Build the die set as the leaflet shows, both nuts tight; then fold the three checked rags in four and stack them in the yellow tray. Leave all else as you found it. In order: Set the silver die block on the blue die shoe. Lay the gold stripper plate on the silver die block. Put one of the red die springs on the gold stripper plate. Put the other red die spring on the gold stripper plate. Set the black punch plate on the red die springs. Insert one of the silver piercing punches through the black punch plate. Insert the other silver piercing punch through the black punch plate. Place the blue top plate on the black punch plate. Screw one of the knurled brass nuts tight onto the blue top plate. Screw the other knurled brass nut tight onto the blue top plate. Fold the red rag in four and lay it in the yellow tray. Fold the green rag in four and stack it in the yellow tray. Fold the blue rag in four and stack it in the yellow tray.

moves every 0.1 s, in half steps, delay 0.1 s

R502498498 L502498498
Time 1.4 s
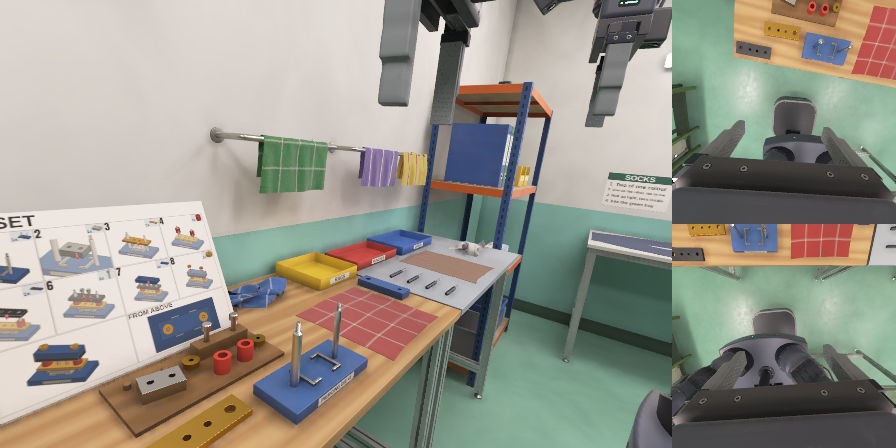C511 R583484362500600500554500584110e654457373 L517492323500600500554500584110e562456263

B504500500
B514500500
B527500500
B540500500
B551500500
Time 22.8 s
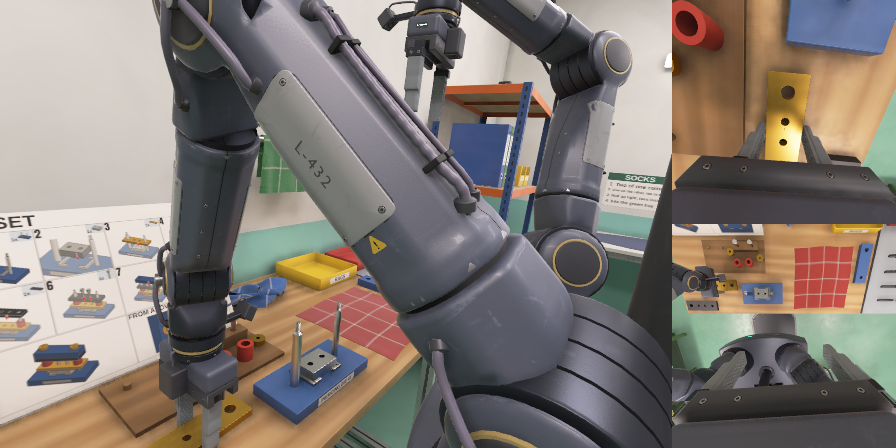C511 R534484392500600500553500585110e605457404 L461602350501600500581499442050e481477314

hold
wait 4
L500480498500498502500
L500458500500496502500
L502438502502488500500
L504426502502478500500
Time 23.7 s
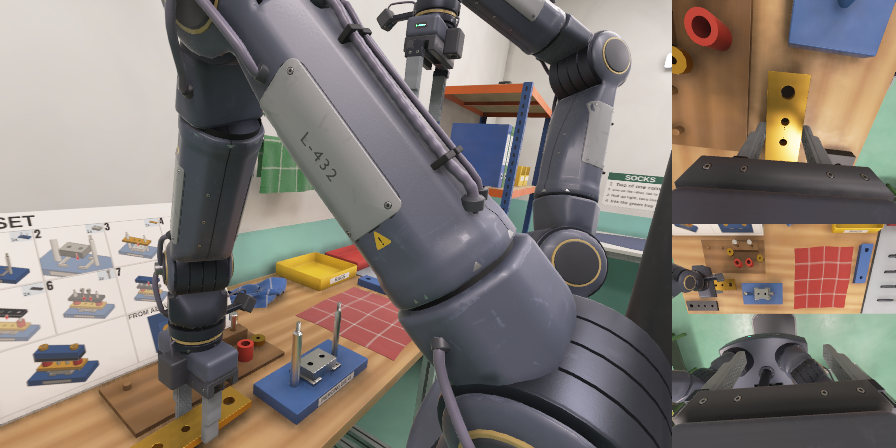C511 R534484393500600500553500585110e605457404 L461595350500600500584500446050e485473310

L504434500500470502500
L504450502500464500500
L504462502500462500500
L502466502500462500500
L504468504500464500500
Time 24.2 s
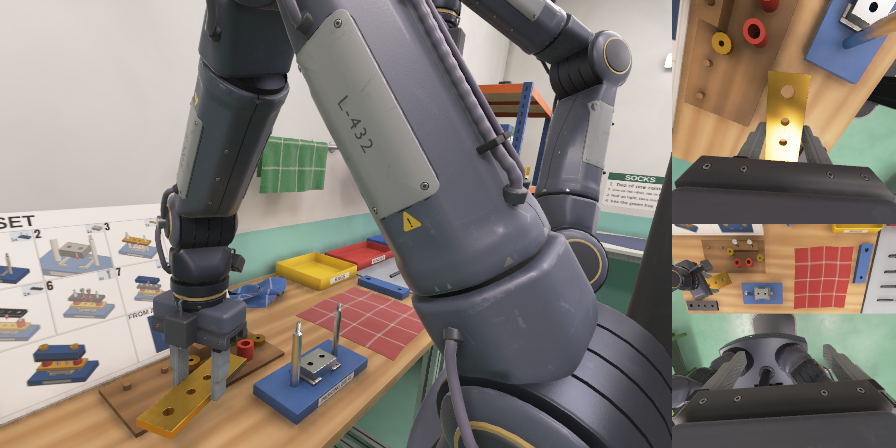C511 R534484393500600500553500585110e605457404 L461583350500600500597500476050e492467307

L504468502500464500500
L504470502500462500500
L502468502500462500500
L504468502500462500500
L504470502500464500500
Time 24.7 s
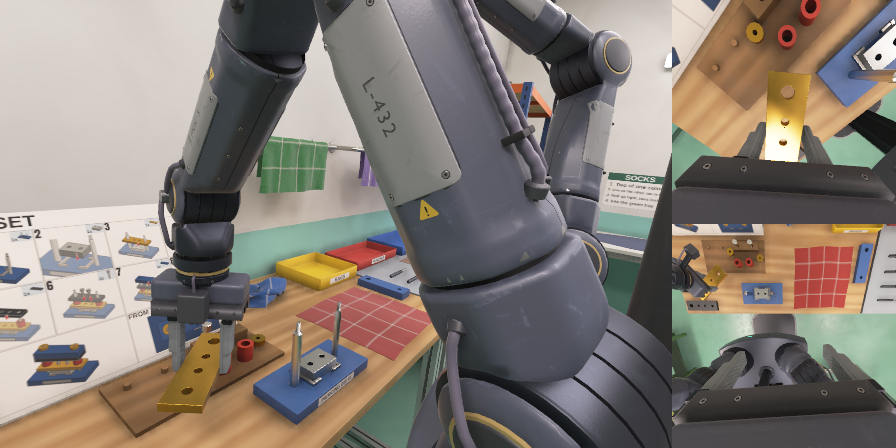C511 R534484392500600500553500585110e605457404 L462575351500600500599500512050e497464306

L504470504500464502500
L506470504500464502500
L508472504500462500500
L508474506502462500500
L510474508502464500500
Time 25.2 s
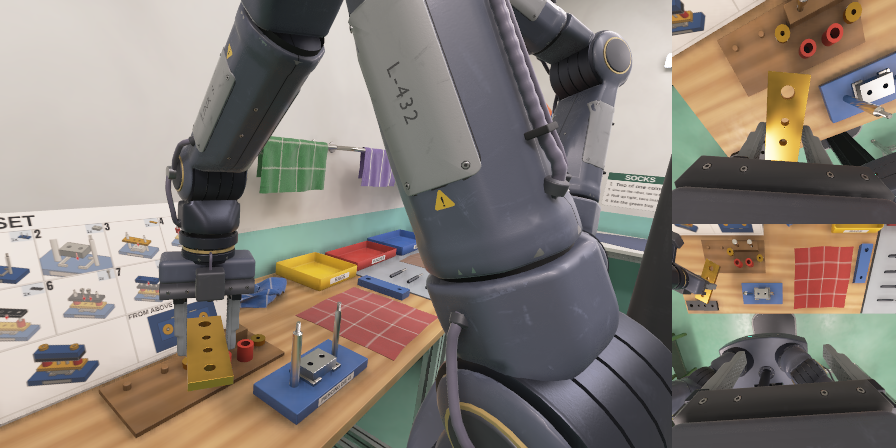C511 R534484393500600500553500585110e605457404 L463569353500600500589500546050e502461305

L512474509500464500500
L512476509500462500500
L515478511500464500500
L515480511500464500500
L517480513500464500500
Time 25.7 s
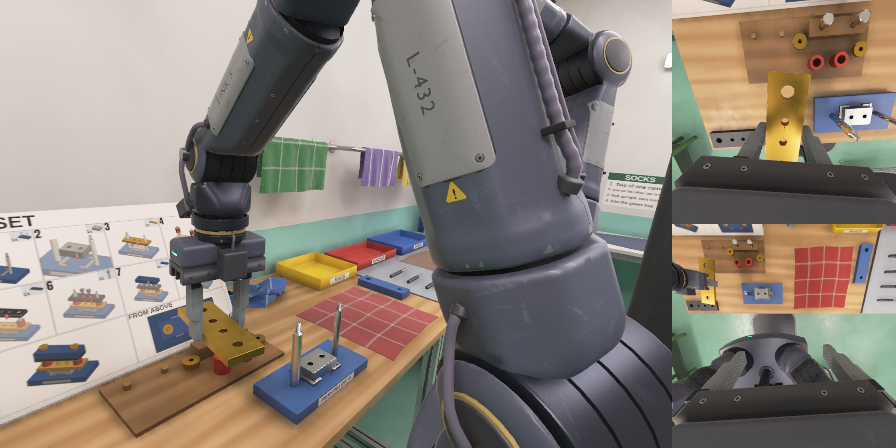C511 R534484393500600500553500585110e605457404 L466564356500600500568500574050e506459306

L519482515500464500500
L521484517500464500500
L523486517500462500500
L525486519500462500500
L527488521500464500500
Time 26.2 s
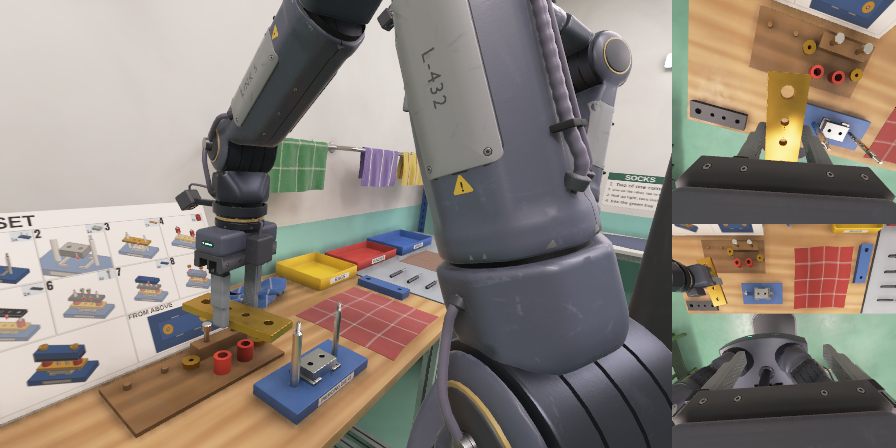C511 R534484393500600500553500585110e605457404 L472561361500600500538500593050e510458308

L527490521500464500500
L531492524502462500500
L533492526502462500500
L533494526500462500500
L533494526500462500500
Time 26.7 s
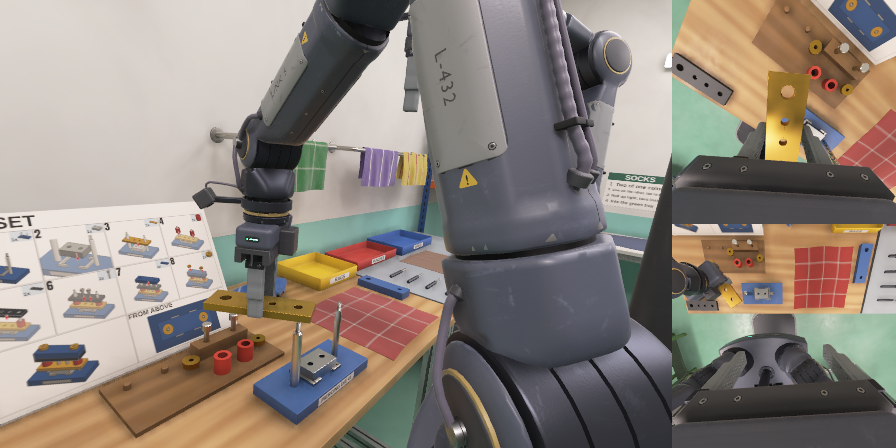C511 R534484393500600500553500585110e605457404 L480560367500600500503500600050e515457313

L533494526500464500500e527500523
L533492524500464500500
L531494524500464500500
L531494526502462500500
L533494526502462500500
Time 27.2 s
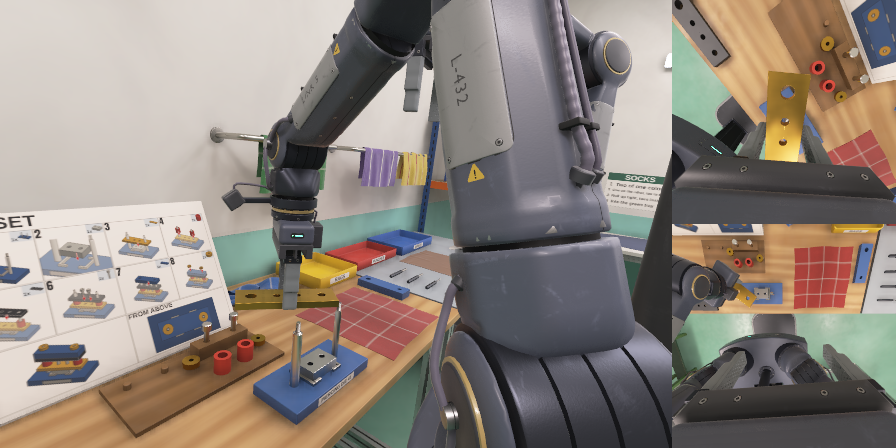C511 R534484393500600500553500585110e605457404 L488560375500600500467500595050e522458319

L533494526500464500500
L533494524500464500500
L531494524500462500500
L531496524500464500500
L531502524500464500500
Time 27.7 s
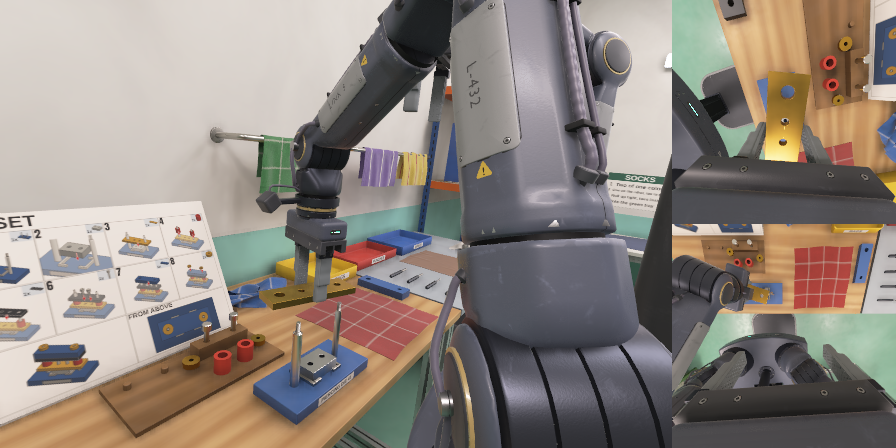C511 R534484393500600500553500585110e605457404 L496560382500600500437500577050e529459325

L523514517502466500500
L513524511502474500500
L508530502500482500500
L504524498500488500500
L502512496
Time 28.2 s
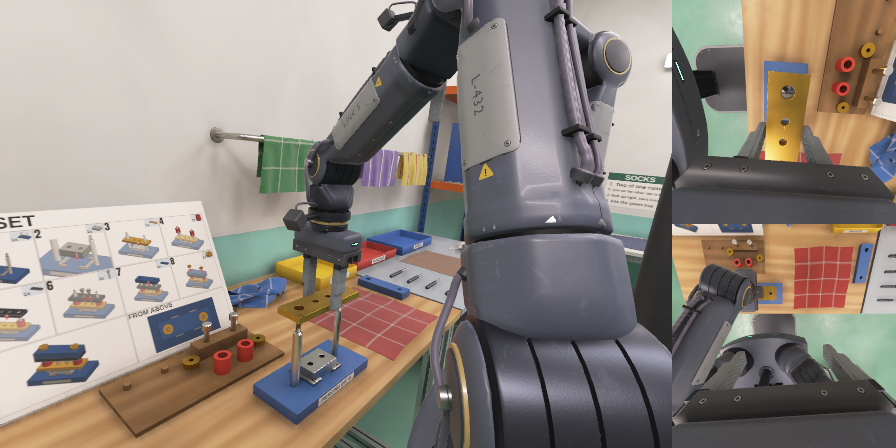C511 R534484393500600500553500585110e605457404 L500567385500600500421500561050e532461331

L500500498
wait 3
L500496498
L500502496
L500506496
L500506498
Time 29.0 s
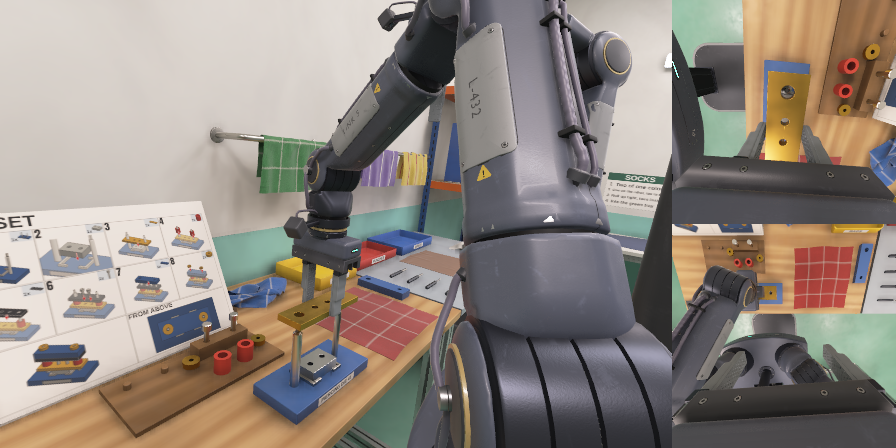C511 R534484393500600500553500585110e605457404 L500568385500600500421500561050e532462332

L500506498
L502506498
L502506498
L500504498
L500506498
